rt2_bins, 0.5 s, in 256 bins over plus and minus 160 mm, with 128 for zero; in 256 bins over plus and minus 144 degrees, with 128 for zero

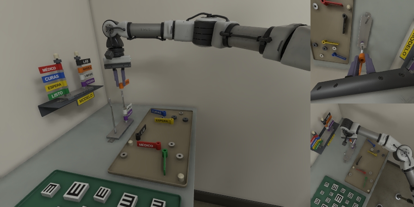R 885 171 210, 0 0 -100, 52 86 0, 18. Camera 256 467 381, 73 -57 -38, -63 -78 -5

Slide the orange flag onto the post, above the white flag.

0 128 128 125 128 128 128 255
